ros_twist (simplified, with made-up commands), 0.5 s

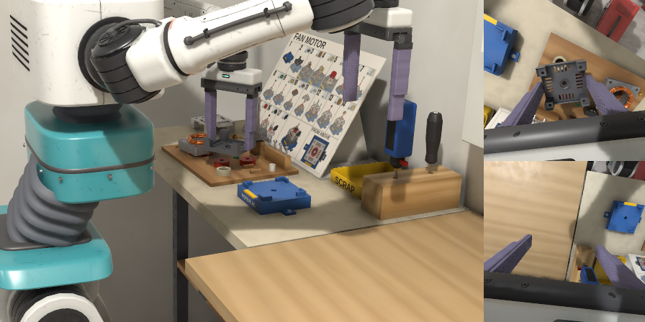R 480 -225 258, 0 0 -100, 0 100 0, 128. L 407 204 76, 0 0 -100, -59 81 0, 85. Base. Camera -267 -1302 575, 40 86 -31, 91 -42 2

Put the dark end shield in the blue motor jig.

right_twist: {linear: {x: 0.000, y: 0.000, z: 0.000}, angular: {x: 0.00, y: 0.00, z: 0.00}}
right_gripper: {position: 0.128}
left_twist: {linear: {x: 0.015, y: -0.209, z: 0.001}, angular: {x: 0.00, y: 0.00, z: -0.68}}
left_gripper: {position: 0.076}
cmd_vel: {linear: {x: 0.000, y: 0.000}, angular: {z: 0.000}}
